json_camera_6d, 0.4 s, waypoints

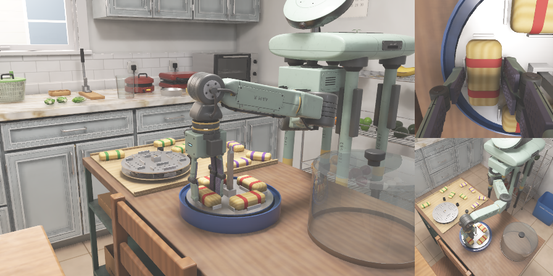R -4 126 889, 0 97 26, 84 -14 52, 48. Base. Camera 417, 0 -97 -26
{"arm": {"position": [-0.004, 0.126, 0.889], "rotation": [-0.540, -0.217, 0.813, 0.841, -0.137, 0.523], "gripper": 0.048}, "base": [0.000, 0.000, 0.000]}

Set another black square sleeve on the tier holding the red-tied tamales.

{"arm": {"position": [-0.007, 0.104, 0.885], "rotation": [-0.547, -0.217, 0.808, 0.837, -0.140, 0.529], "gripper": 0.048}, "base": [0.000, 0.000, 0.000]}
